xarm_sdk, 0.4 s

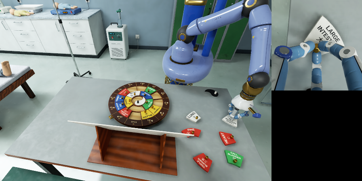R 346 362 29, -1 0 -100, 2 -100 0, 9, tips 0 -13 147, 10 6 147, -11 6 147. Base. Camera 1010 92 659, -68 -33 -65, -41 91 -3
arm.set_servo_cartesian([346.1, 361.6, 29.1, 179.9, 0.6, 1.1])
arm.set_gripper_position(51)
arm.move_thumb(0.0, -12.7, 146.8)
arm.move_index(10.1, 5.7, 147.0)
arm.move_middle(-10.9, 6.2, 146.6)
base.move(0.0, 0.0, 0.0)

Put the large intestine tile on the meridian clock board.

arm.set_servo_cartesian([349.4, 335.2, 68.5, 179.6, 0.4, 8.7])
arm.set_gripper_position(0)
arm.move_thumb(0.0, -4.9, 142.8)
arm.move_index(-1.7, -1.1, 140.1)
arm.move_middle(0.6, -0.3, 140.6)
